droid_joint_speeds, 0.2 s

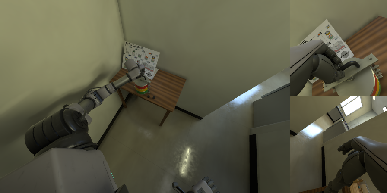R joints -29 12 132 159 54 -170, 362 -267 156, 25 -40 -88, 96 2 27, 96, tips 15 -12 123, 26 105 124, 5 106 125, -16 106 122, -40 102 103. L joints 7 44 95 24 -67 34, 510 564 229, 2 2 -100, -88 -47 -3, 8, tips 15 -35 124, 21 -57 126, 5 -58 126, -12 -43 56, -28 -39 51. Torso joints 587. Base. Head 55 60. Camera 198 55 883, 28 41 -87, 82 -57 0

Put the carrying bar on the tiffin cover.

[0.00, 0.00, 0.00, 0.00, 0.00, 0.00, 0.00, 0.000, 0.000, 0.000, 0.000, 0.000, 0.000, 0.000, 0.000, 0.000, 0.000, 0.000, 0.000, 0.000, 0.000, 0.000, 0.00, -0.06, -0.06, -0.04, 0.05, -0.03, 1.00, 0.000, 0.000, 0.000, 0.000, 0.000, 0.000, 0.000, 0.000, 0.000, 0.000, 0.000, 0.000, 0.000, 0.000, 0.000, 0.000, 0.000, 0.000, 0.00, 0.00, 0.00]
